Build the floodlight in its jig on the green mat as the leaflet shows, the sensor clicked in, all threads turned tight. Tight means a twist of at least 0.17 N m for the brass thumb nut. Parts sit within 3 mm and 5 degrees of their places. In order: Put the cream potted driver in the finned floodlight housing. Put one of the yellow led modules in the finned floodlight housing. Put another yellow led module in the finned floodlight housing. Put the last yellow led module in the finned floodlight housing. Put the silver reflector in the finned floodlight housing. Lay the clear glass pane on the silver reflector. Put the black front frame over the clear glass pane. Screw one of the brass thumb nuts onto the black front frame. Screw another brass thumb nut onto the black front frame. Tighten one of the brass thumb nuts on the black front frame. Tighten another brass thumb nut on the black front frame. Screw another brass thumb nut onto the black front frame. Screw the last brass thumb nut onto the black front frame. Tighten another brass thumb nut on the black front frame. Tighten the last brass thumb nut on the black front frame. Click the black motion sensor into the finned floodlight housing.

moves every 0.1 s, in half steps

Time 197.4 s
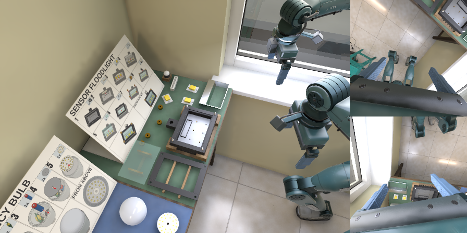C555 R574665410501600500501500400110e643621438 L569660334500600500497500600110e609619272

hold
B502501498
B508504493
B517507487
B526511480
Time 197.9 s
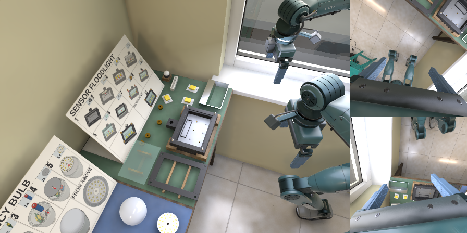C555 R572665410500600500498500400110e642621438 L565659334500600500500500600110e605619272

B534514474
B541517467
B546519463
B552521458
B557522455
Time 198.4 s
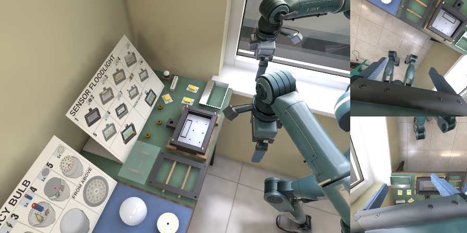C555 R559665414500600500485500401110e633621432 L542659340500600500514500599110e575619272

B561523452
B563524450
B564525449
B565526448
B564525449
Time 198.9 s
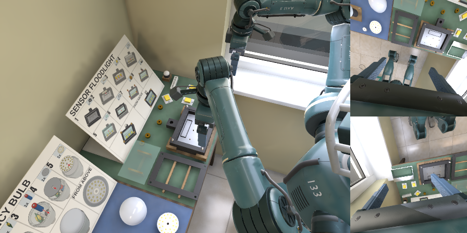C555 R542665422500600500466500406110e618621425 L511660352500600500533500595110e531619279

B561524451
B558523454
B554521457
B548519461
B542517466
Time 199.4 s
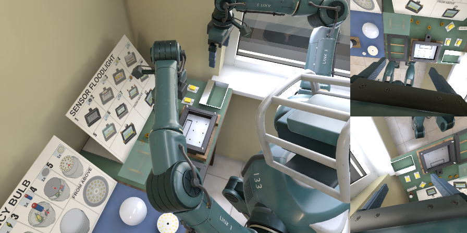C555 R529665431501600500451500413110e604621422 L487660368500600500548500588110e494619293

B535515472
B527512479
B519508485
B511504491
hold
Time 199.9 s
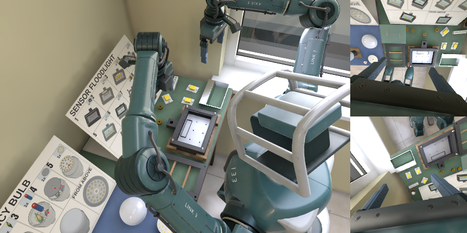C555 R525665436501600500446500416110e598621421 L478660375500600500553500585110e478619301

hold
hold
hold
hold
hold
R504500502500502500500
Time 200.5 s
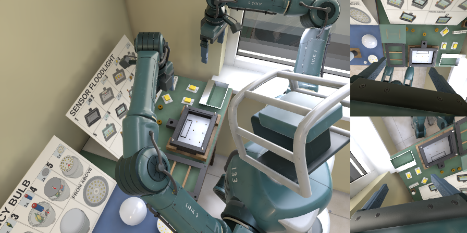C555 R525665435501600500446500416110e598621421 L479660374500600500553500585110e478619301

R509500507500506502500
R517498513500510502500
R526498518500514502500
R534500521498520504500
R540502525498524504500e540512497
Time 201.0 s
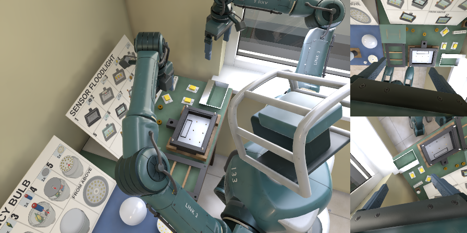C555 R530665439498600499437498423110e604623422 L479660374500600500553500585110e478619301

R546504528498528504500e544514496
R548508528496530504500e548524500
R552514528495532506500e550532502
R554520526493534507500e552538502
R556524524491536507500e552544504
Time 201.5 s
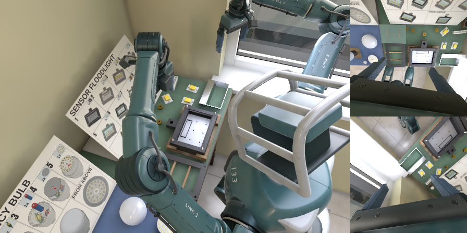C555 R544668446492600496418491444110e617630422 L479660375500600500553500585110e478619301

R552532520488536505500
R545540514486534505500
R537546509484534505500e539564513
R526550504482532505500e531568515
R516554499482528503500e520570518
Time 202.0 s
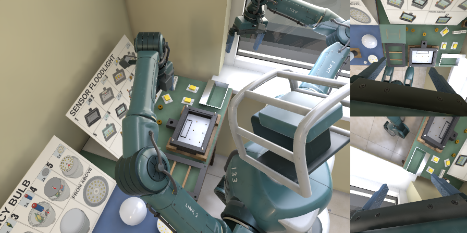C555 R555679450484598487405481475110e629647425 L479660374500600500553500585110e478618301

R503556492482524501500e510572521
R491556485482522499500e502574524
R480552480482518499500e488568527
R470548474484514497500e480564528
R459542469488510495500e469560533
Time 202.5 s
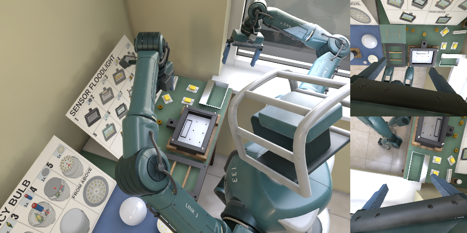C555 R552694445480595474402479497110e628666431 L479660374500600500553500585110e478619301

R453534464491508493500e460552531
R451526462493504493500e454542530
R451522462497502492500e450532528 Le502498500
R449516460501502492500e446522528
R446508458505502492500e440510527 Le500500500
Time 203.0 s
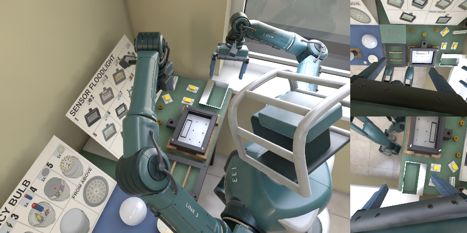C555 R538701435486595471401486502110e615676439 L479660375500600500553500585110e478618301

R451504460507500489500e438502525
R459500465511500491500e443494521
R463498469513500491500e447486514 Le498500500
R467494471513502493500e451482512 Le498504500
R472492474515502493500e454478508
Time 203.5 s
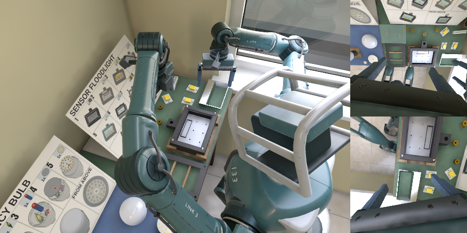C555 R527701425495598481400495502110e600674444 L479660374500600500553500585110e478618301

R478494478516502495500e460476505
R480492482516502495500e464480505
R485492485514502497500e470480502
R487494489512502497500e474478500
R489494491510502497500e480478500
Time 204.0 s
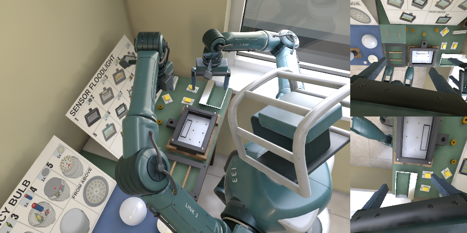C555 R522699421499600495400499503110e591668445 L479660374500600500553500585110e478619301

R494496495508500497500
R496498496506500500500
hold
hold
R476492528500530500497 L495484484500492500495
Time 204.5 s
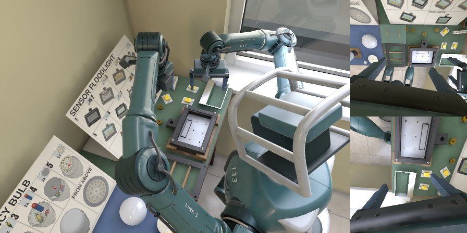C555 R521698420500600500400500504110e588666445 L479660374500600500553500585110e478619301

R451488558500564500492 L485474463500484500483
R430502578498588500500 L470490432500472500500
R419522593498600500495e448496498 L458516407500460500480e474488402
R414540597500606500500e439498495 L455534395500454500500e475494390
R415552595502608500500 L457542397500454500484e477504392
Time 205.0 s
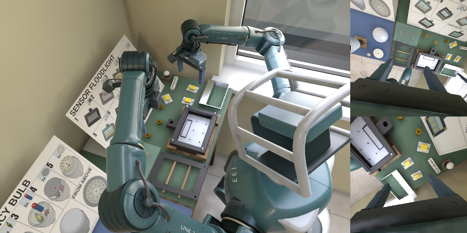C555 R503702441500600499433501574097e575665445 L471660355500600500526500597080e473616281

R423568591500608500500 L458548401500454500500e482512397
R430582582500604502500 L458554403500454498484e486516403
R449590558502596502500 L460560407498456498500e481530409
R469588537502582500500 L463566411498456500491e473546414
R486558519502550500500 L465576417498454500500e473556418
